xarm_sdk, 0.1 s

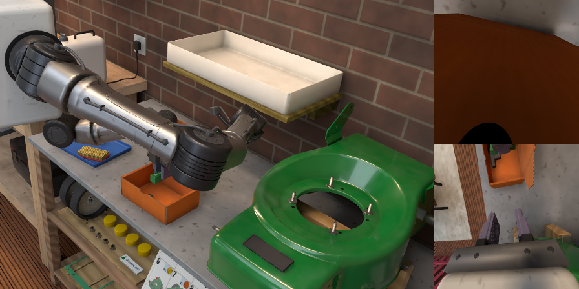R 462 -280 268, -13 48 -86, 96 26 0, 32. L 411 -59 111, 0 0 -100, 27 -96 0, 23. Base. Camera -203 -1199 960, 51 71 -49, 83 -55 8
right.set_servo_cartesian([461.9, -280.1, 268.4, -179.8, -30.2, 105.2])
right.set_gripper_position(292)
left.set_servo_cartesian([410.7, -59.1, 110.7, -179.9, -0.2, 15.4])
left.set_gripper_position(205)
base.move(0.0, 0.0, 0.0)

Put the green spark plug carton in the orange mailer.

right.set_servo_cartesian([461.8, -280.2, 268.4, -179.8, -30.2, 105.2])
left.set_servo_cartesian([411.9, -58.2, 88.2, -180.0, -0.2, 15.4])
left.set_gripper_position(186)
base.move(-0.1, 0.0, 0.0)
